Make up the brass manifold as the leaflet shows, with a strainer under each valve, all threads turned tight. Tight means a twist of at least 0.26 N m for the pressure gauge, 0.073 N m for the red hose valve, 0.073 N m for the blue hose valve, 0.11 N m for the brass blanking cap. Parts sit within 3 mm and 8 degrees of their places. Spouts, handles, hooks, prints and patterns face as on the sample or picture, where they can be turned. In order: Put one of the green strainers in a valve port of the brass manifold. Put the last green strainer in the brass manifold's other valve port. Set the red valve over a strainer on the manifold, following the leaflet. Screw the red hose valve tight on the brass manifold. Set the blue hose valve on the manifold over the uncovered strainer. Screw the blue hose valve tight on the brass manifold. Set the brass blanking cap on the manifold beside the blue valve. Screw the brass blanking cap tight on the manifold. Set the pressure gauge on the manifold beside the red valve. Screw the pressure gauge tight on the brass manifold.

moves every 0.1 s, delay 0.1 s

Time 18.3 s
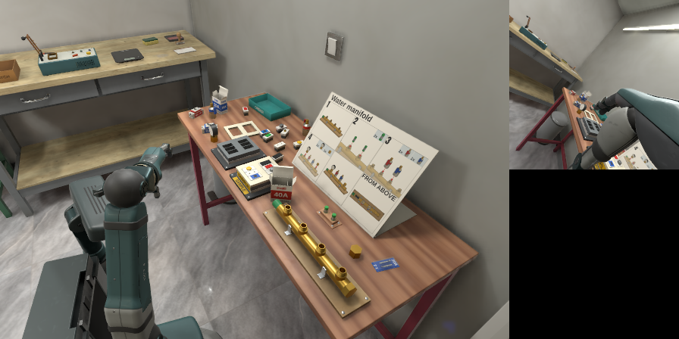C538 R436628407500588548509452587096t515488623i521606624m504606625e435678319

hold
R500498500
R500494500e500494500
R500488500e500487498
R500482500e500481498
R500477500e500479502
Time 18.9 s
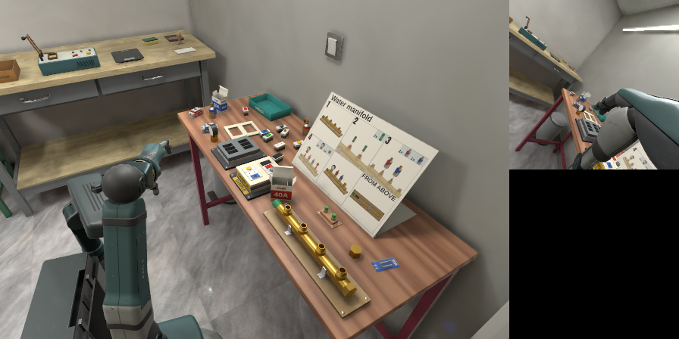C538 R436626407500588548509452587096t515488623i521606624m504606625e435675319

R500473500e500477508
R500474500e500477508
R500477500e500478503
R500478500e500479499
R500479500e500478499
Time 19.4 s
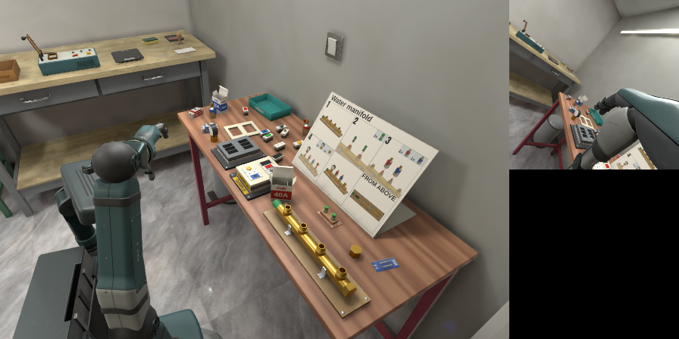C538 R436612407500588548509452587096t515488623i521606624m504606625e435663322

R500478500e500479500
R500480500e500479498
R500480500e500479498
R500479499e500479499
R500479500e500479500
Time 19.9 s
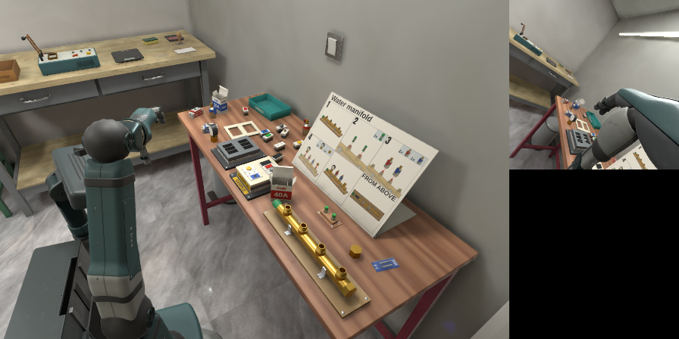C538 R436601407500588548509452587096t515488623i521606624m504606625e435652322

R500478500e500479501
R500478500e500479500
R500479500e500479499
R500480500e500479498
R500481500e500479496
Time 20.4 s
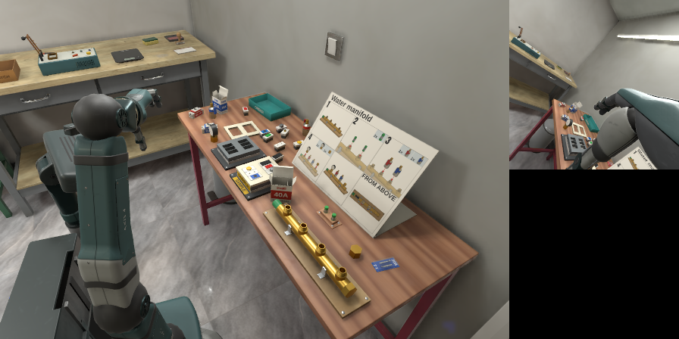C538 R436589407500588548509452587096t515488623i521606624m504606625e435641322

R500484500e500480491
R500489500e500486491
hold
R500499500
hold
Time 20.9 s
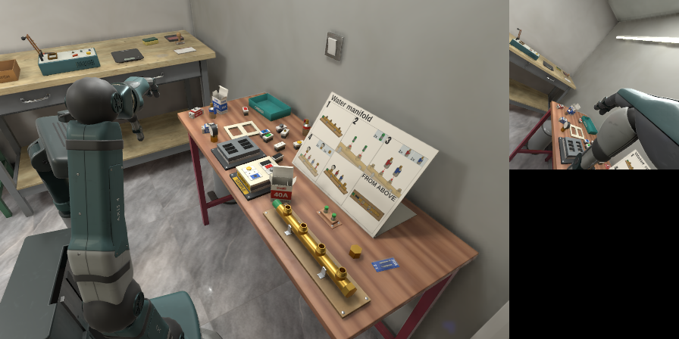C538 R436584407500588548509452587096t515488623i521606624m504606625e435632319

hold
hold
R505502503499502500500t500511501i500489501m500488500
R512507506498505500500
R523514511497508500500t500512501i500487500m500488500
R532519514495512500500t500512500i500489500m500488500
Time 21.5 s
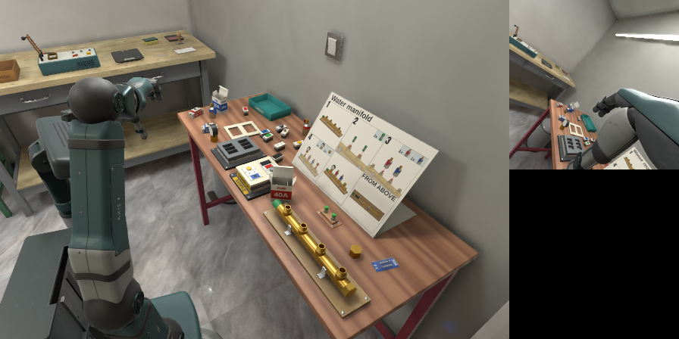C538 R438585408501588547512454588085t515496624i521596626m504597625e434633319

R542525518494514500500t500512500i500488500m500488500
R549529520493515501500t500512500i500488500m500488500
R553531518493516501500t500511500i500488500m500488500
R556530517493516501500t500510500i500488500m500488500
R558529513494515501500t500509500i500488500m500488500
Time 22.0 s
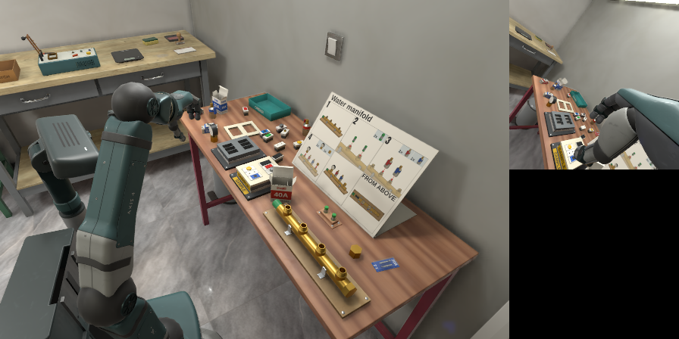C538 R460598416510593535534463587051t515513625i521578625m504580625e431632322

R559529511494514502500t500509500i500495500m500495500
R560529508494514502500t500509500i500495500m500495500
R561529506494513502500t500501499m500498499
R561528502494513503500t500504499i500493499m500495499
R562527499494513503500t500501500i500499500m500499500
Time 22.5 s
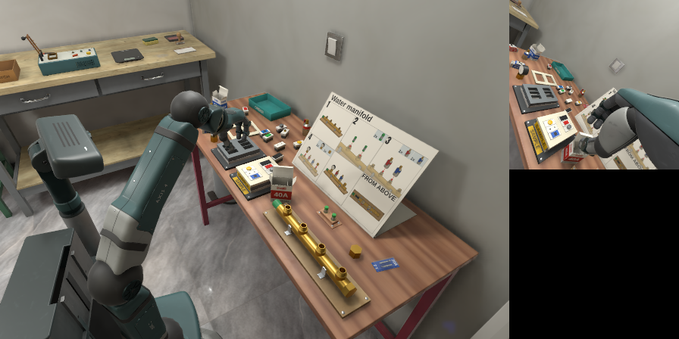C538 R489614421513597522557475578027t515526624i521567626m504568625e433631331

R562527496495512503500t500506499i500498499m500499500
R562528494495512503500t500502500i500502500
R562527491495511503500i500499500m500499500
R562527488495511503500t500498501i500502501m500501501
R561526485496511504500t500502500i500498500m500499500
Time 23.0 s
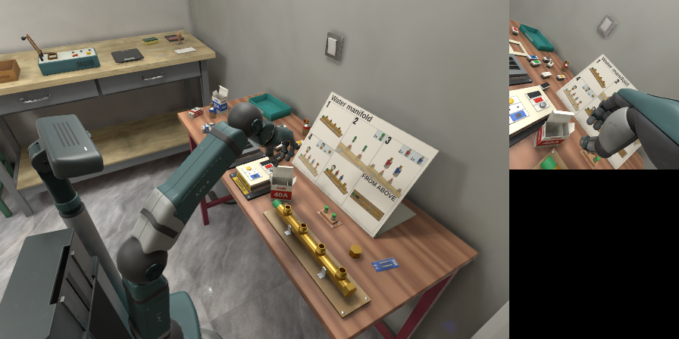C538 R520628419509599510574486566022t515529624i521564625m504566625e443631343

R560526482496511504500t500500501i500501500
R559527481496510504500m500499500
R555527481497509503500t500499500
R547527484497507503500
R536524487498505502500
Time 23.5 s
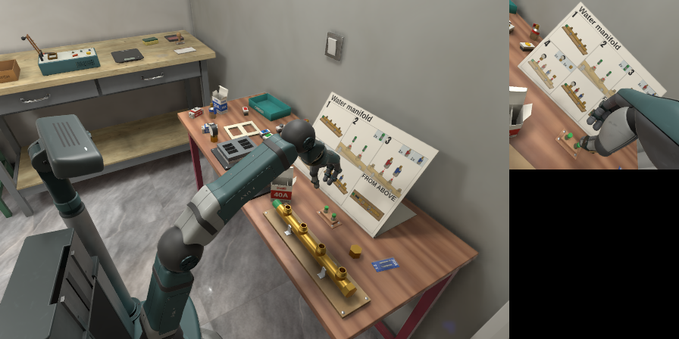C538 R550643411502600502586497552022t515528625i521565625m504565625e460636351

R522518492499503501500
R511512495
R504506497
hold
R500500500500500500500
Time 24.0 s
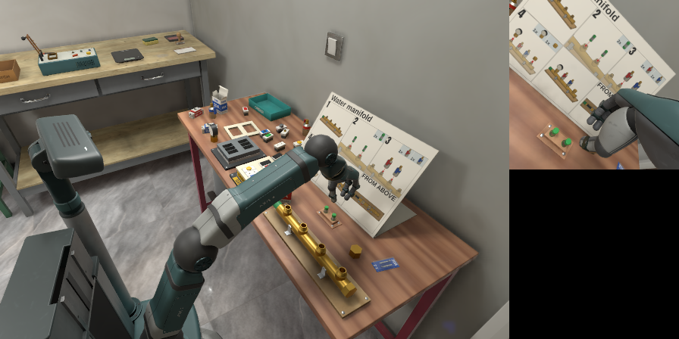C538 R560651407500600500588500547022t515528624i521565625m504565625e466638352

hold
hold
R499503500
R499508500
R498514500
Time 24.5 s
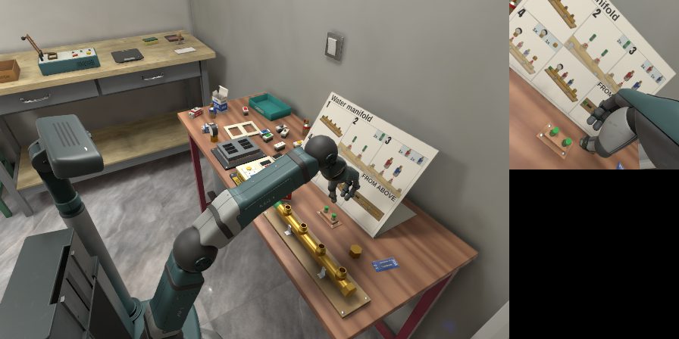C538 R560651407500600500588500547022t515528624i521565625m504565625e466638352

R498520501
R497524501500499500500
R498527501
R499525500
R500521500
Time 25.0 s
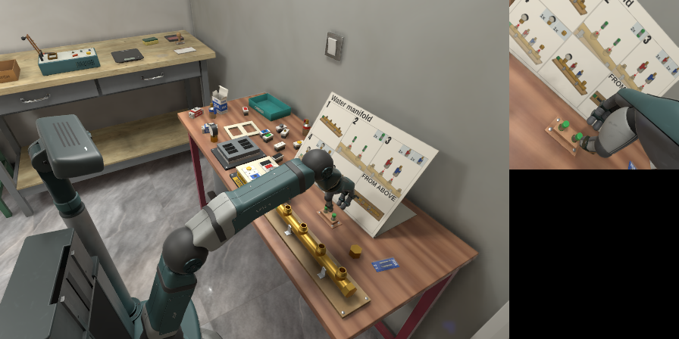C538 R559663407500600500588500548022t515528624i521565625m504565625e461636350

R500514500
R500509500
hold
hold
R500500500
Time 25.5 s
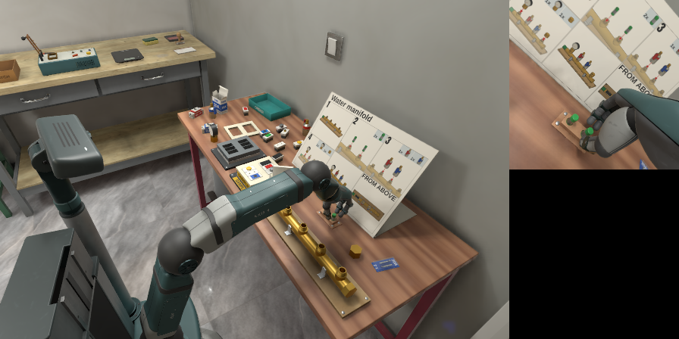C538 R559670408500600500588500548022t515528624i521565625m504565625e459635349

hold
Rt500505500i500495500m500495500
hold
Rt500505500i500495500m500495500
Rt500504500i500495500m500494500
Rt500504500i500495500m500495500
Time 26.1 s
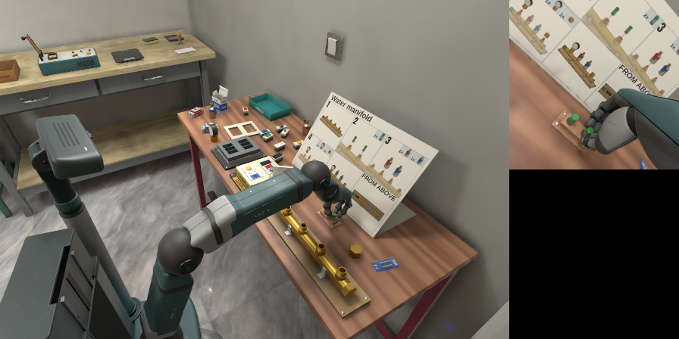C538 R559670408500600500588500548012t515533624i521560625m504560626e459635349

Rt500504500i500495500m500494500
Rt500502500i500494500m500494500
Ri500498499m500499499
Rt500506498i500497498m500499498
Rt501510497i499496498m500499498
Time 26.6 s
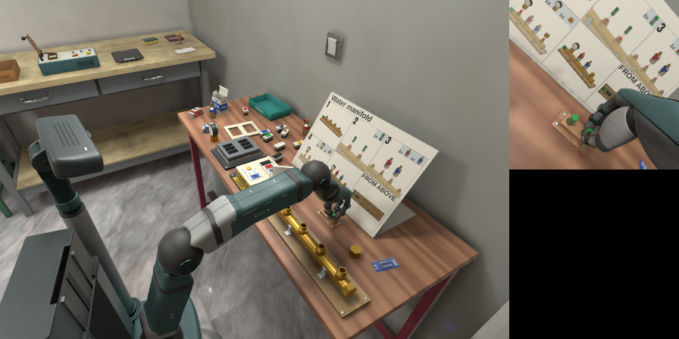C538 R559670408500600500588500548005t515534625i521555626m504554626e459635349

Rt501512496i499494498m500497499
Rm500496499
Ri500493497
Ri500492497
Rm501496498
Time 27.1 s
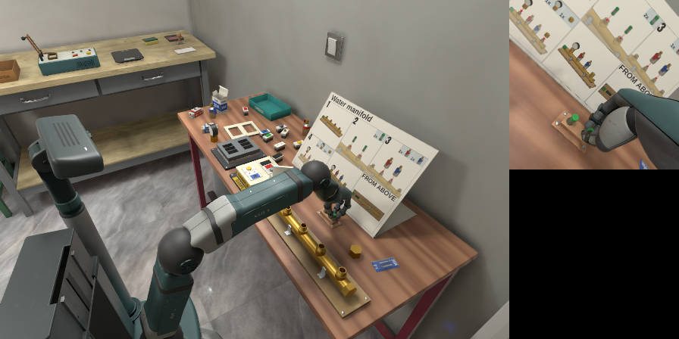C538 R559670408500600500588500548003t515537624i521556625m504555626e459635349

hold
R500498500
R500495499
R500488498
R498482496500501500500
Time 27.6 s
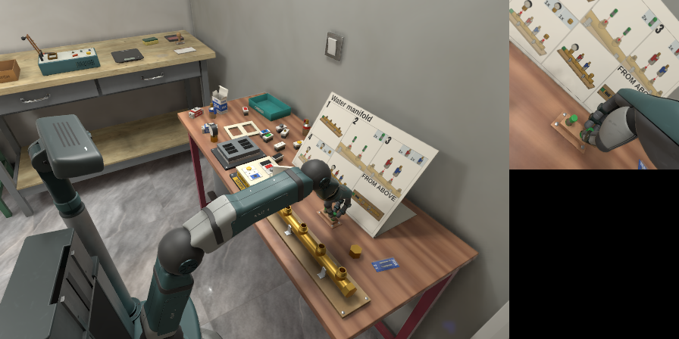C538 R559668407500600500588500548003t515537624i522555625m504555626e459635349

R494477488500502500500
R490475478500503500500
R484477465500505500500
R481482456500506500500
R478484450500508500500
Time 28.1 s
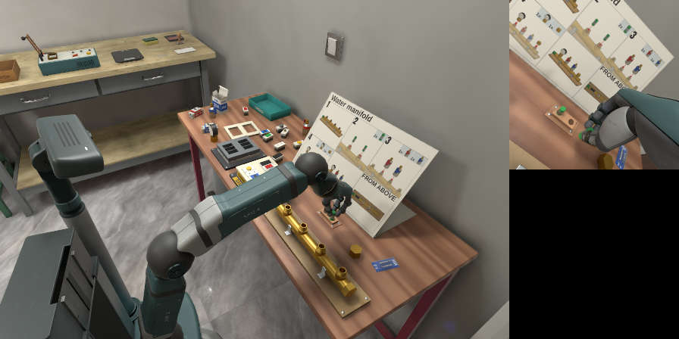C538 R554657396500600500590500543003t515537624i522555625m504555626e455634345

R478486450500508501500
R480489454499508501500
R484492461499507500500
R489495472499505500500
R494498482500503500500
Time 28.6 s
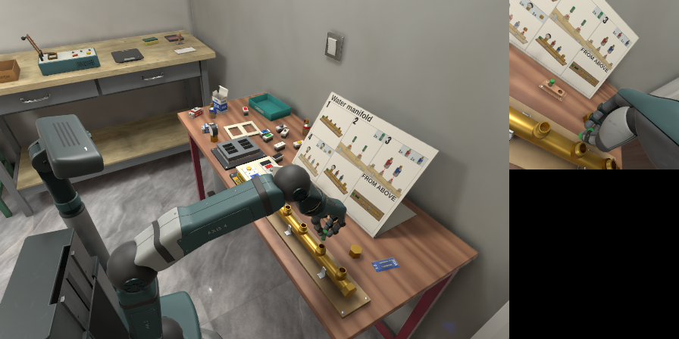C538 R543651374500600500595499530003t515537624i522555625m504555626e438631337

R498500491
hold
hold
hold
R501500499500500500500
R501501499
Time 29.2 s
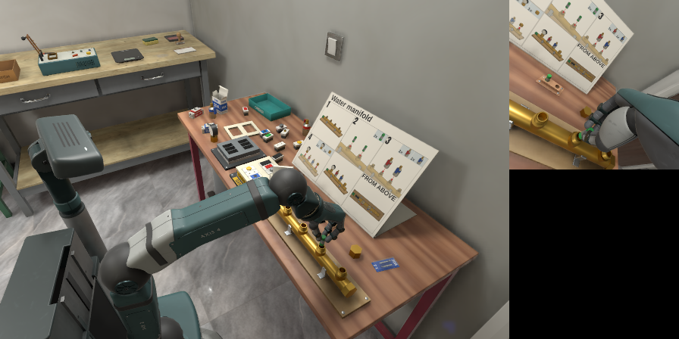C538 R542651371500600500596500528003t515537624i522555625m504555626e436631336

R501503500
R501505500
R500507500
R500510499
R499511500
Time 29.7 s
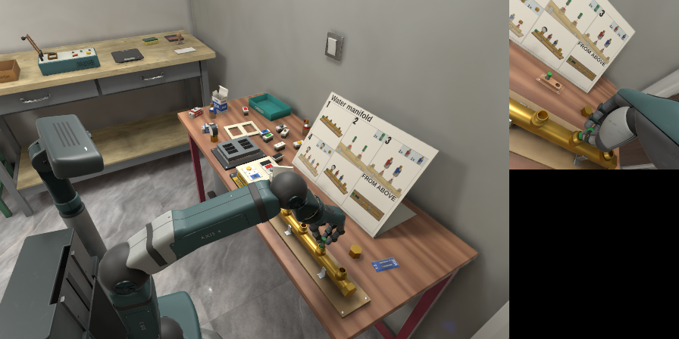C538 R542653371501600500596500528003t515537624i522555625m504555626e435631336

R500510500
R499507500
R500505499
hold
R500501500
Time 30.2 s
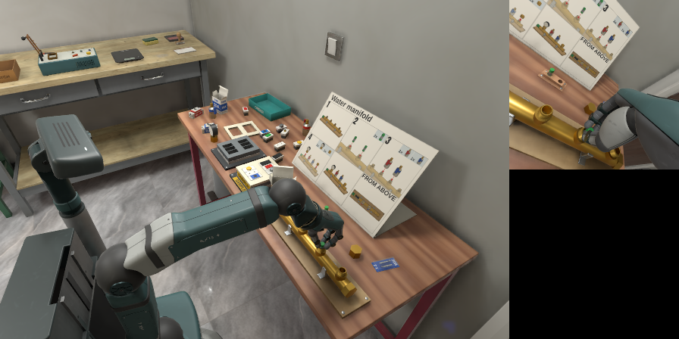C538 R542657371501600500596499528003t516537624i522555625m505555625e433631335

hold
hold
Rt501505499i499497499m500498499
Rt500499500i500499500m500499500
Rt500498500i500502500m500502500
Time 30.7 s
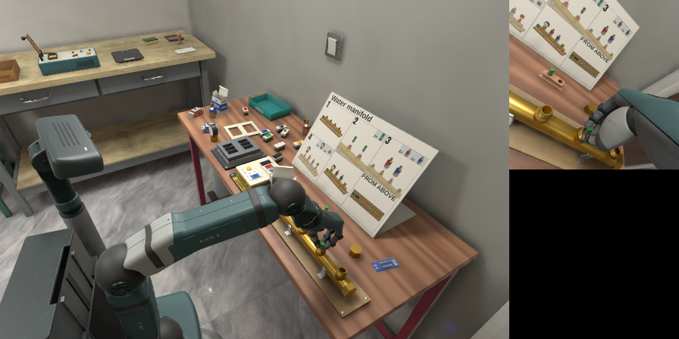C538 R542657371501600500596499528004t516536624i521555625m504555625e433631335

Rt500496500i500504500m500505500
Rt500493500i500510500m500511500
Rt499492500i500510500m500513501
Rt499496500i500506500m500508500
Rm500502500
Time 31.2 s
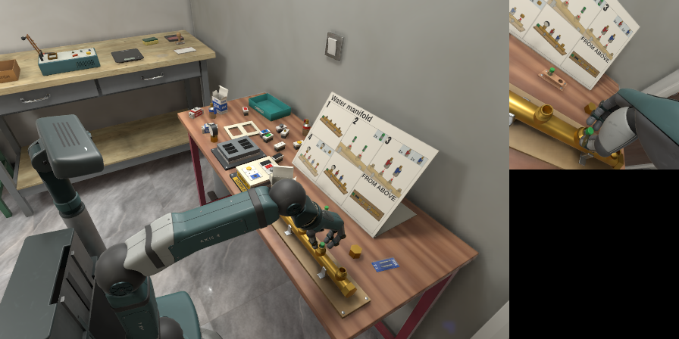C538 R542658371500600500596500528023t515528624i522565625m504566625e433631335

Rt500501500m500499500
Rm500498500
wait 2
R501497501
R501495504500499500500
R504494514500497500500
R507495525500495500500
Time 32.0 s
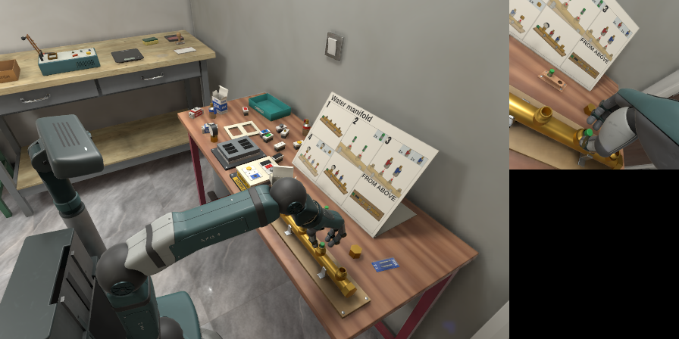C538 R542656372500600500596500529022t515528624i522566625m504565625e434631335

R511498538500492500500
R513502548500490500500
R514505556500490500500
R515506559501490500500
R514509556501491500500
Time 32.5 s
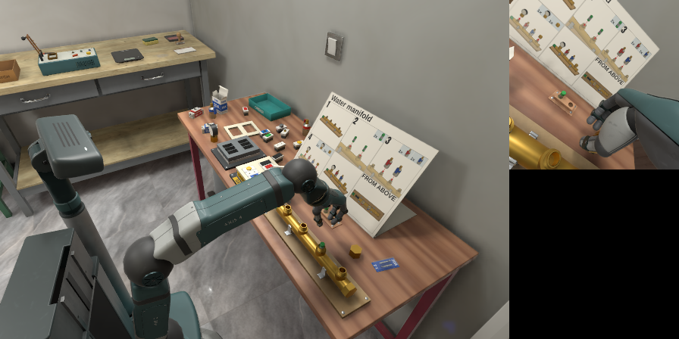C538 R548656388500600499591500540022t515528624i522566625m504565625e447632341

R512513551501492500500
R508517539501495500500
R505521526501497500500
R503521514500498500500
R501518506
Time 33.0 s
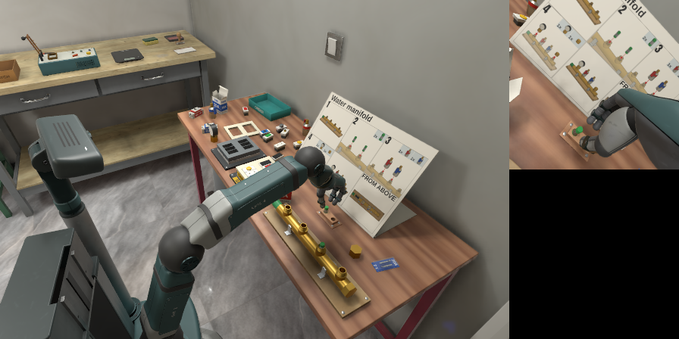C538 R555664414500600500585500552022t515528624i522566625m504565625e459636351

R499513502
R499507501
R500503500
hold
hold
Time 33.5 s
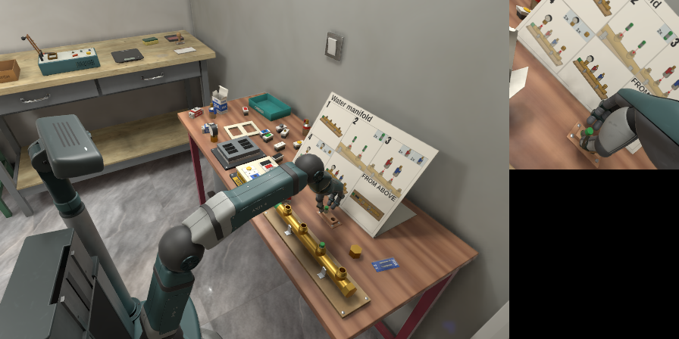C538 R555670415500600500585500553022t515528624i522566625m504565625e459635351

hold
Rt500505500i499495500m500495500
hold
Rt500505500i500495500m500495500
Rt500505500i500495500m500495500
Rt500504500i500495500m500495500
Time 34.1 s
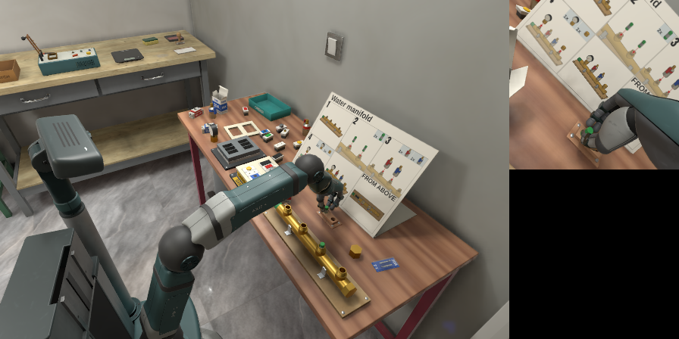C538 R555670415500600500585500553012t515533624i521561625m504560625e459635351

Rt500505500i500495500m500495500
Rt500500499i500499500m500495500
Rm500495500
Rt500505498i500496498m500499499
Rt501511498i500493498
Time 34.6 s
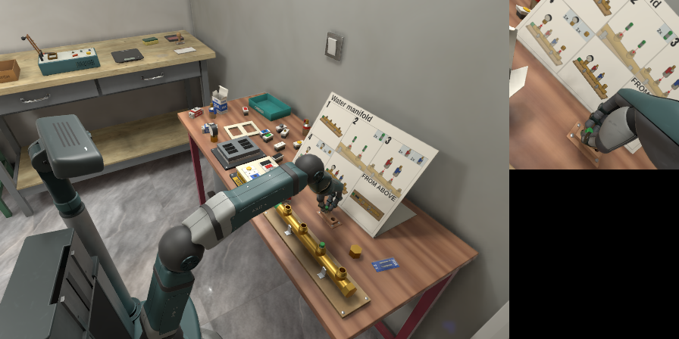C538 R555670415500600500585500553007t515534624i521558626m504554626e459635351

hold
Rm500498499
Rt500508498
hold
hold
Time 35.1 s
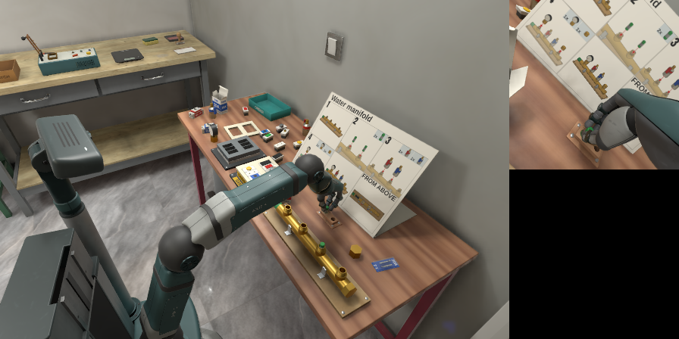C538 R555670415500600500585500553004t515537625i522557626m504556625e459635351

R500498500
R499494500
R497486497
R495479493t502508497m500497498
R488474484500501500500i499494498
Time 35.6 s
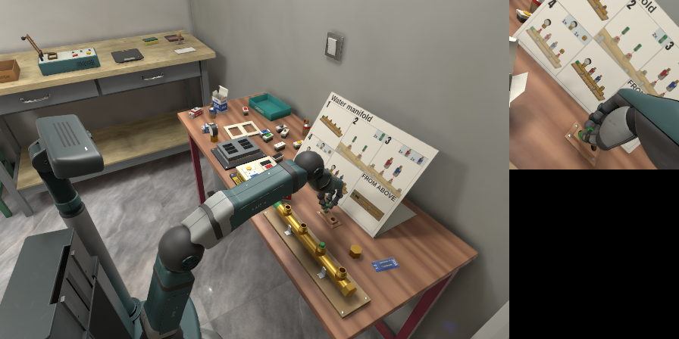C538 R554666415500600500585500553004t515537625i522556626m504556626e459635351

R480473475500502500500t501508497m500496498
R470475463500504500500t499507498i499497499m501494498
R465479456500505500500
R466483457500505500500t498507497m501493496
R471488464500504500500t498508497m500493496
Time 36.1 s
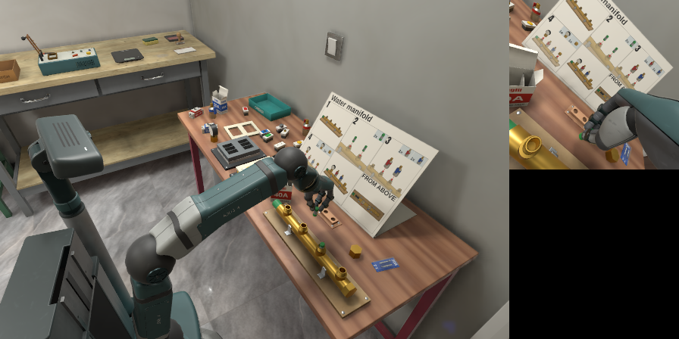C538 R542654400500600500587500549001t517539624i521553625m504557626e446632342

R480494474499503500500m500494497
R488497484
R496499492499501501500m501493497
hold
hold
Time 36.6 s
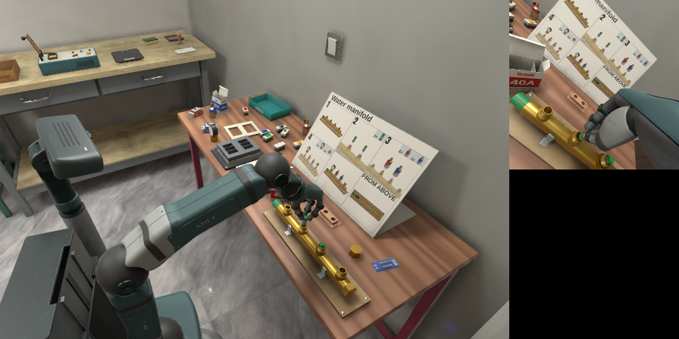C538 R532651388500600500589500545001t517539624i521553624m504557626e434631335

hold
hold
R500501501t497508497
hold
R500502502
R500504501
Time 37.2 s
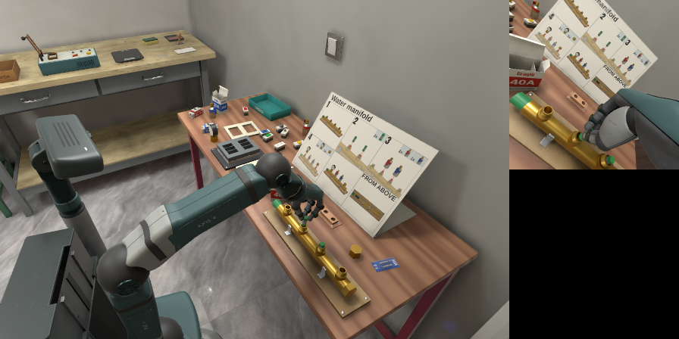C538 R532651389500600500589500545001t516539624i521552624m504557626e434631335

R500506501
R500508501
R500509501
R499509500500500500500
R499508500
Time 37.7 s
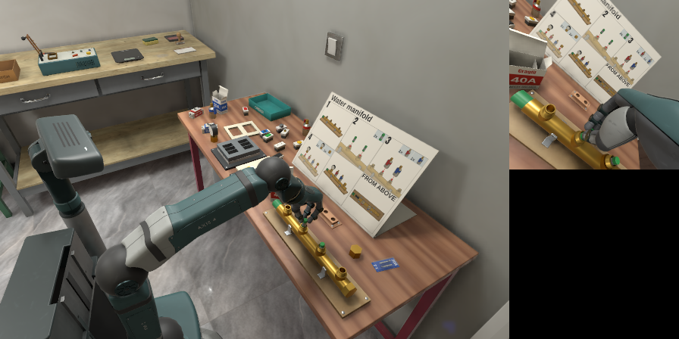C538 R532654389500600500589500545001t515539624i521552624m504558626e434631335

R500506500
R500504500
R500502500
hold
hold
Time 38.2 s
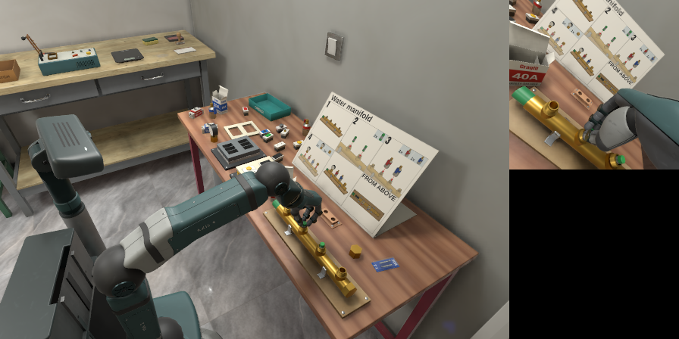C538 R532657389500600500589500545001t515539624i521552624m504558626e433631334

Rt499504499i500500499m500496498
Rt500501500i500501500m500499500
Rt500498500i500502500m500502500
Rt500496500i500505501m500505500
Rt500491500i500511501m500508500
Rt500490500i500513501m500507499
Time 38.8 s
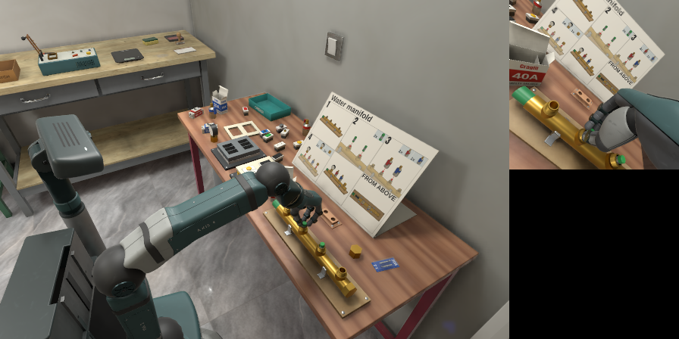C538 R532657389500600500589500545006t516536624i521554624m504560626e433631334

Rt500494500i500508500m500504499
Ri500503500m500501499
Rm500499500
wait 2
R500499500
R500497500e499497500
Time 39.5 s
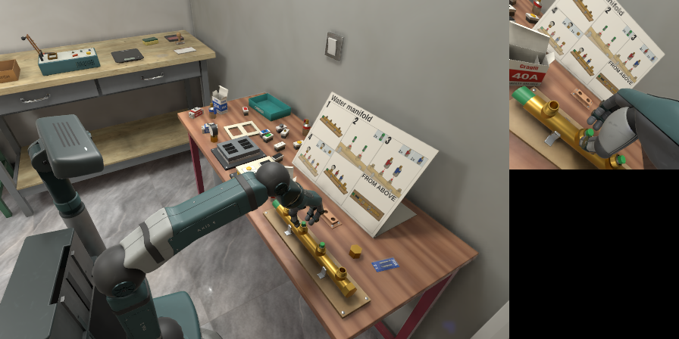C538 R532657389500600500589500545023t515528624i521565625m504565625e433631334

R500494500e499493499
R500490500e499489499
R500487500e499487500
R500484500e499484500
R500481500e499481500
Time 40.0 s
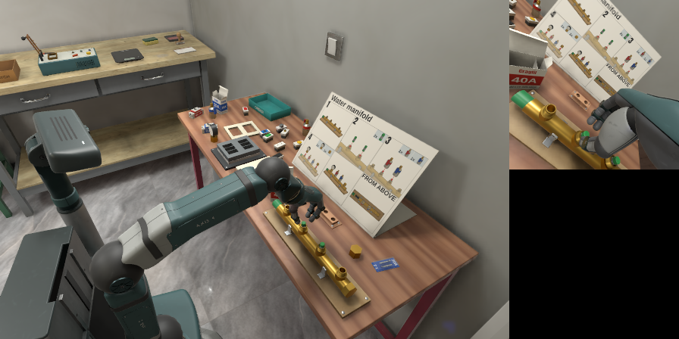C538 R532654389500600500589500545023t515528624i521565625m504565625e433627334

R500478500e500479500
R500475500e500479500
R500474500e501479500
R500475499e500479500
R500478500e500479500
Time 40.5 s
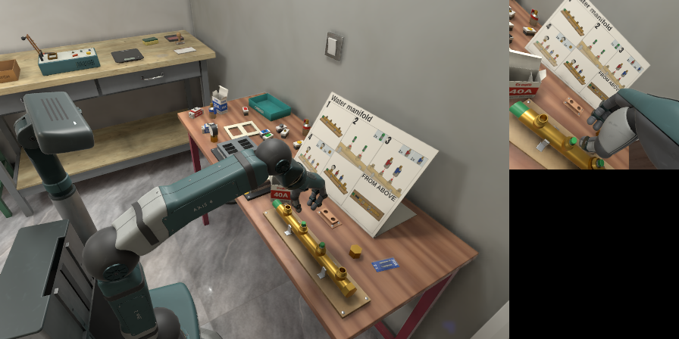C538 R532641389500600500589500545023t515528624i521565625m504565625e433616334

R500480500e499479500
R500480500e499479500
R500479500e499479500
R500479500e500479500
R500480500e499479500
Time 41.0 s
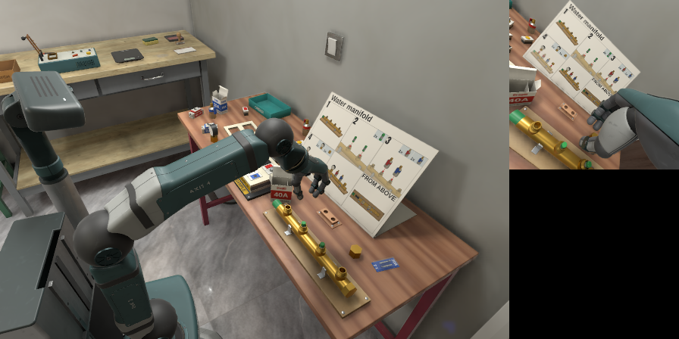C538 R532631389500600500589500545023t515528624i521565625m504565625e433605335

R500479500e499479500
R500479500e499479500
R500478500e500479500
R500479500e500479500
R500479500e499479500
